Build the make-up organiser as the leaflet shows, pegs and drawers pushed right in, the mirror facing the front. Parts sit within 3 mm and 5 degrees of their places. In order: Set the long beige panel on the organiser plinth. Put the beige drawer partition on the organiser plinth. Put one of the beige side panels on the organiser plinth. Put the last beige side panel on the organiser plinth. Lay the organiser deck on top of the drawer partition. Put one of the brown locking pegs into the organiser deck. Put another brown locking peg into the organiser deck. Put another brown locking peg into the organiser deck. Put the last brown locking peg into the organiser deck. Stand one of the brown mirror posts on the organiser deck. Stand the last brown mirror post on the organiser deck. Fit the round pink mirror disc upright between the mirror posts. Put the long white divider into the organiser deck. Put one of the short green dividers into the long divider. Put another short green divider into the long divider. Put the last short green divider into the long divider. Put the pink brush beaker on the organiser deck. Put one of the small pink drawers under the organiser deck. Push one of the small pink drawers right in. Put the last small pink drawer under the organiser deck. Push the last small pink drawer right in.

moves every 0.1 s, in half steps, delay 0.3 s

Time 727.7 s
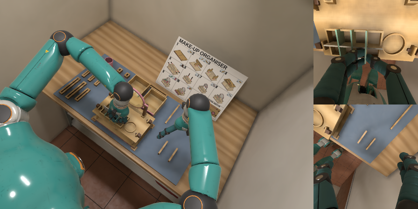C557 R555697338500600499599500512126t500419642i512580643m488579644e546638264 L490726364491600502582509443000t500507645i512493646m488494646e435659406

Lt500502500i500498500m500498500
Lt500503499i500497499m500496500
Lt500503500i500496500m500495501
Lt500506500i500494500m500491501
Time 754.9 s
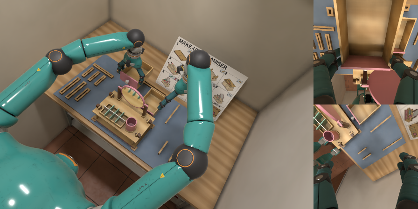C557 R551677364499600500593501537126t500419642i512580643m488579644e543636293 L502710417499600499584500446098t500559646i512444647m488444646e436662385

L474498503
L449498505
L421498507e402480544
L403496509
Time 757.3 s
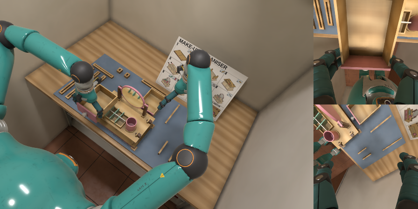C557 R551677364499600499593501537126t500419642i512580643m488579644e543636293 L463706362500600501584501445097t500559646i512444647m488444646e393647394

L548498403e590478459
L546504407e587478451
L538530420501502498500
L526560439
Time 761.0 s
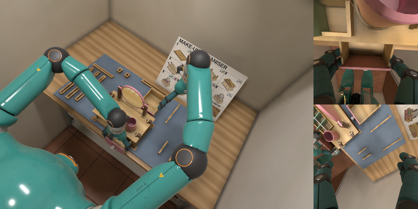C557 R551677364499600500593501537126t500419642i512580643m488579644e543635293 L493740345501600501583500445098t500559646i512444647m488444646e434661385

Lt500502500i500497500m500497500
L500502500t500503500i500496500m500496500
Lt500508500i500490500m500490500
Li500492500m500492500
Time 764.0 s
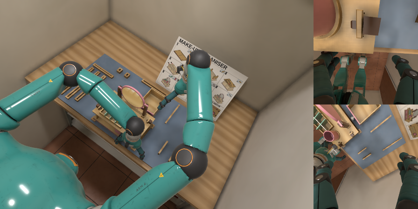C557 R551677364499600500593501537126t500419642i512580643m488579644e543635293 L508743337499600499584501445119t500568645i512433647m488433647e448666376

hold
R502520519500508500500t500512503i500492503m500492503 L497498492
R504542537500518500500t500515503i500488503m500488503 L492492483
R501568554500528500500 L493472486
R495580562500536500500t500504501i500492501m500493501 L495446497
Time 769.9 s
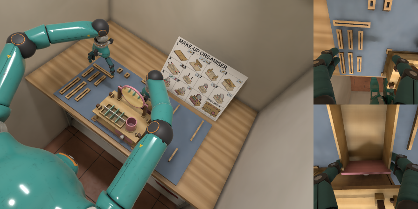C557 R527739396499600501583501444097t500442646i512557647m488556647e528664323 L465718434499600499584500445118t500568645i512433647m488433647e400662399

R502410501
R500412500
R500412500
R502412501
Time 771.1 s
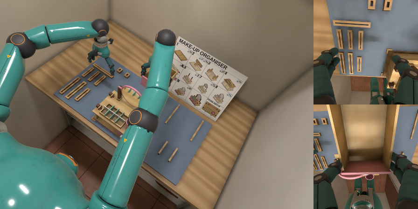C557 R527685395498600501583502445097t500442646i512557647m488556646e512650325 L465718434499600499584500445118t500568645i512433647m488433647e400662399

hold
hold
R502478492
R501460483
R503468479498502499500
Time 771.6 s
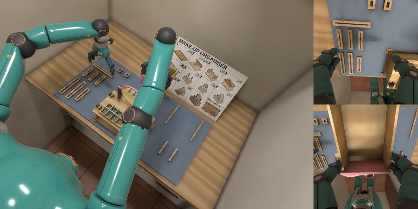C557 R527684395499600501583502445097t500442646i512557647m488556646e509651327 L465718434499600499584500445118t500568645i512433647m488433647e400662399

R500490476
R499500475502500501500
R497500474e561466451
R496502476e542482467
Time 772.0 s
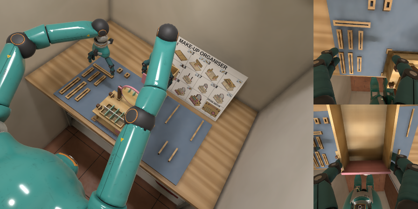C557 R528679392499600500583501444097t500442646i512557647m488556646e511647325 L465718434499600499584500445118t500568645i512433647m488433647e400661399

R496502476e534486470
R498500477
R499502475
R497504468
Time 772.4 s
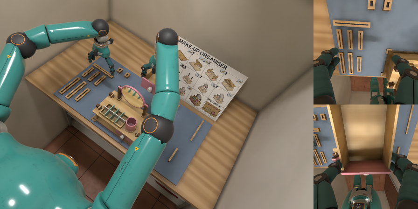C557 R527679387499600501583502444097t500442646i512557647m488556646e523640315 L465718434499600499584500445118t500568645i512433647m488433647e400662399

R494510442
R493516417
R492520401
R486524394500500500500
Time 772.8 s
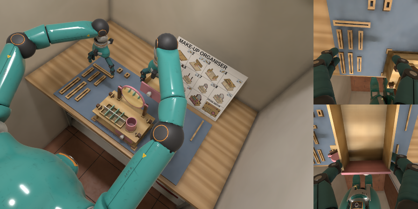C557 R526680381499600501583501444097t500442646i512557647m488556646e530636308 L465718434499600499584500445118t500568645i512433647m488433647e400662399

R476524396e543484410
R466526400e531488420
R448528409e518490438
R433532422500500500500
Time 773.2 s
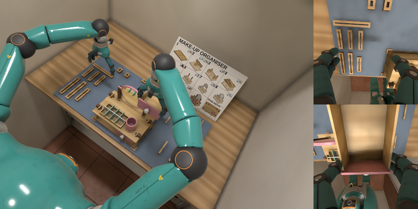C557 R524685361499600501583501444097t500442646i512557647m488556646e543632289 L465718434499600499584500445118t500568645i512433647m488433647e400662399

R416528445
R403526463
R396526482
R395524497
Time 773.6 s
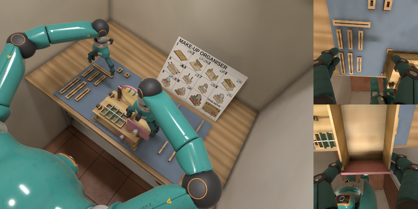C557 R513691342500600502583502444097t500442646i512557647m488556646e547630275 L465718434499600499584500445118t500568645i512433647m488433647e400662399

R393522507
R393522511
R394524514
R397528513e440506576
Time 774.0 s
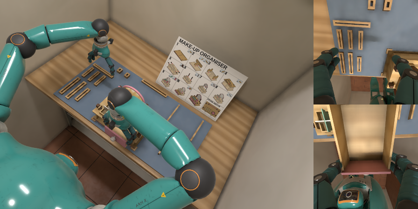C557 R492697337500600502583501444097t500442646i512557647m488556646e541626282 L465718434499600499584500445118t500568645i512433647m488433647e400662399

R411544511502498501500
R431568510
R460586505
R485594499
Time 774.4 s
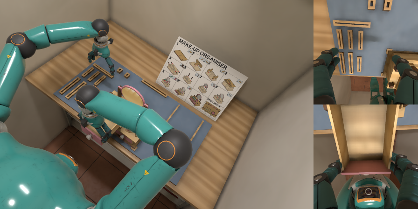C557 R469702340500600501583501444097t500442646i512557647m488556646e528625298 L465718434499600499584500445118t500568645i512433647m488433647e400662399

R498596499
R500594500e483534536
R500578500
R499558497
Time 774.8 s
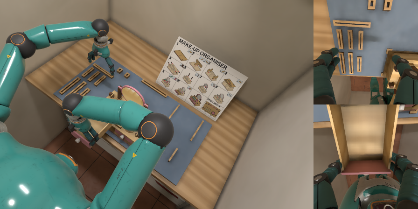C557 R459719341500600502583501445097t500442646i512557647m488556646e519630310 L465718434499600499584500445118t500568645i512433647m488433647e400662399

R501532498
hold
R500500500
hold
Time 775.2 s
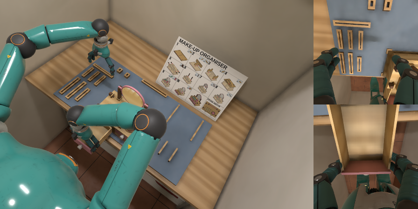C557 R459737341500600502583501445097t500442646i512557647m488556646e516637317 L465718434499600499584500445118t500568645i512433647m488433647e400662399

hold
R504500506
R509502513
R512502517
R510502516503500499500
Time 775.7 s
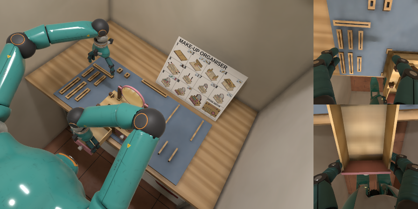C557 R459738341500600502583501445097t500442646i512557647m488556646e516638318 L465718434499600499584500445118t500568645i512433647m488433647e400662399

R504500515
R500500513
R501500512
R507500514
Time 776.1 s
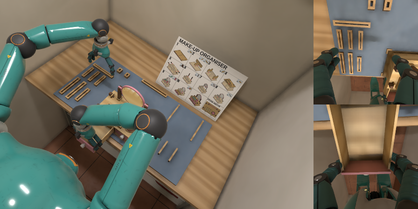C557 R461739345500600503583502445097t500442646i512557647m488556646e518639318 L465718434499600499584500445118t500568645i512433647m488433647e400662399

R511500514
R512500512
R507498508
R503498504
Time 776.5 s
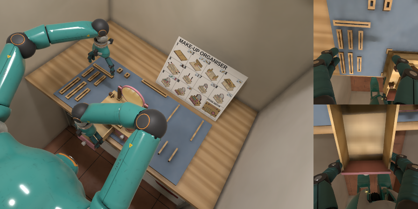C557 R462739348500600503583502445097t500442646i512557647m488557646e518640318 L465718434499600499584500445118t500568645i512433647m488433647e400662399

hold
hold
R514500518
R527500537
R532500548
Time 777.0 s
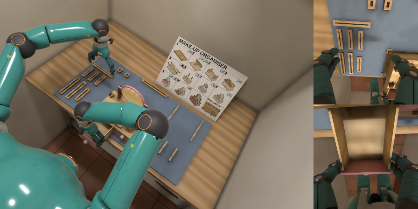C557 R463739349500600503583502445097t500442646i512557647m488556646e519641318 L465718434499600499584500445118t500568645i512433647m488433647e400662399

R531500548e513514502
R528502544e505512504
R523504535t500527499i500476500m500477500
R513502519500500500500t500509501i500492501m500492501
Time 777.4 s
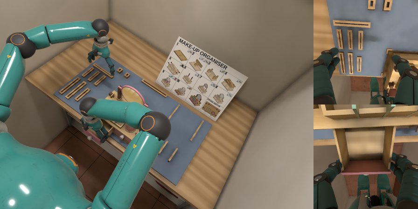C557 R468739355500600503583502445097t500442646i512557647m488556646e522644318 L465718434499600499584500445118t500568645i512433647m488433647e400662399

Rt500499500i500501500m500501500
Rt500498500i500502500m500502500
Rt500498500i500504500m500504500
Rt500497500i500504500m500504500
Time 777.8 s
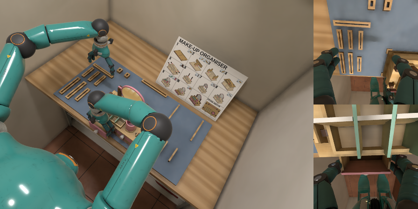C557 R472739363500600502583502445098t500441646i512557647m488557646e523646319 L465718434499600499584500445118t500568645i512433647m488433647e400661399

Rt500491500i500509500m500509500
Rt500493500i500506500m500507500
hold
hold
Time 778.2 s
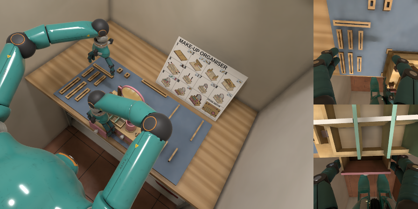C557 R473739363500600503583502445106t500437646i512561647m488561647e523646319 L465718434499600499584500445118t500568645i512433647m488433647e400661399

Rt500501500
hold
R497500496
R484500477
R469500459
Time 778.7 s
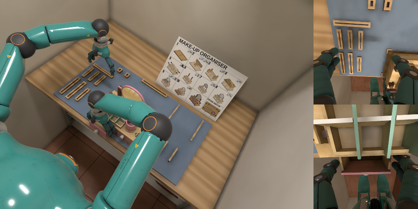C557 R472739363500600503583502445118t500432646i512567647m488567646e523646319 L465718434499600499584500445118t500568645i512433647m488433647e400661399

R453500449
R443502453
R437504484497500501500e453496520
R436506518
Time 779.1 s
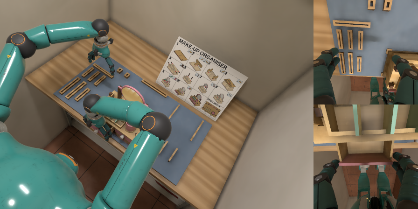C557 R468739357500600503583502445118t500432646i512567647m488567646e522645319 L465718434499600499584500445118t500568645i512433647m488433647e400661399

R443508537497502501500
R454508540496502503500
R483504536
R508502535
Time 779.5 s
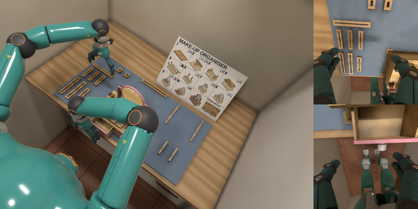C557 R454740356500600502583501444118t500432646i512567647m488567646e512644323 L465718434499600499584500445118t500568645i512433647m488433647e400662399

R526500539
R529500542
R525500536
R518500528
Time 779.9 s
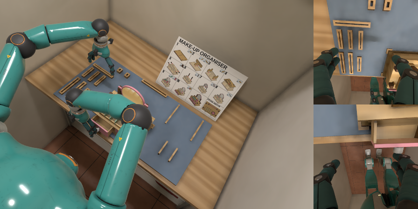C557 R452741363499600500583501444118t500432646i512567647m488567646e508649327 L465718434499600499584500445118t500568645i512433647m488433647e400662399

R513500519
R509500513
R505500509i500501500
hold
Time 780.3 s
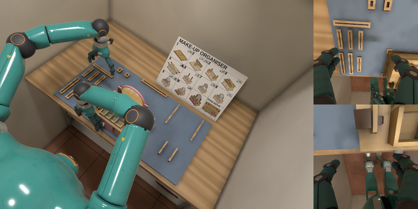C557 R457741371498600500583501444118t500432646i512567647m488567646e510652327 L465718434499600499584500445118t500568645i512433647m488433647e400662399

hold
R502500501i500499500
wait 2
R496500494t500495500i500504500m500504500 Lt500504500i500496500m500496500
R490498484t500489497i500514496m500512497 Lt500507500i500493500m500493500
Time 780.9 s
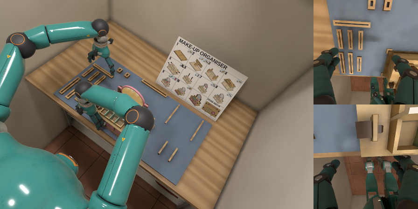C557 R458741372499600500583501444118t500432646i512568647m488567646e511653327 L465718434499600499584500445118t500568645i512433647m488433647e400662399

R483482479t500480491i500522490m500520491
R474468476t500475485i500526486m500526486
R450482461t500476483i500524485m500525485e468472498
R427506443t500484487
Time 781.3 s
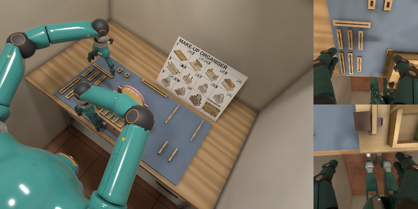C557 R457741370499600500583501444126t500425644i512575645m488574645e510652327 L465718434499600499584500445126t500573645i512428647m488427646e400662399

R419516437
R421516438
R435512450500500500500m500501499
R454510465
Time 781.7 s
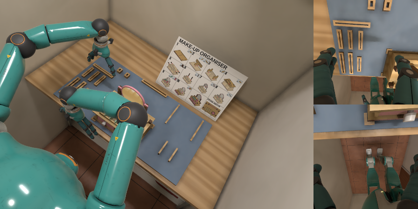C557 R444738360499600500583501444126t500400627i512601630m488601630e504647327 L465718434499600499584500445126t500575645i512426647m488426646e400661398

R475506482
hold
hold
hold
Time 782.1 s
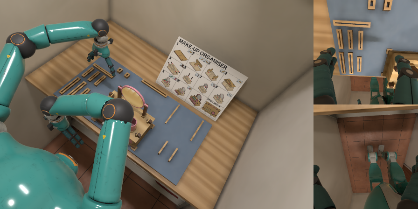C557 R432741351499600500583501444126t500398626i512602629m488602629e494646328 L465718434499600499584500445126t500575645i512426647m488426646e400661398

hold
hold
hold
hold
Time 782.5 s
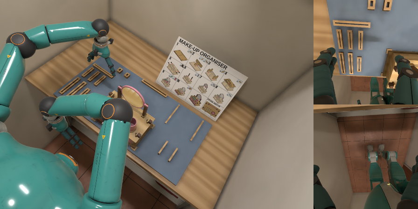C557 R432741351499600500583501444126t500398626i512602629m488602629e493646328 L465718434499600499584500445126t500575645i512426647m488426646e400661398

hold
hold
hold
hold
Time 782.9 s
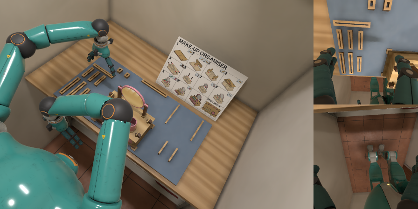C557 R432741351499600500583501444126t500398626i512602629m488602629e493646328 L465718434499600499584500445126t500575645i512426647m488426646e400661398

hold
hold
hold
hold
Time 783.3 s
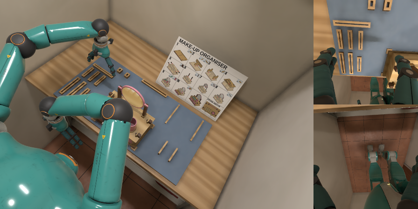C557 R432741351499600500583501444126t500398626i512602629m488602629e493646328 L465718434499600499584500445126t500575645i512426647m488426646e400661398

done
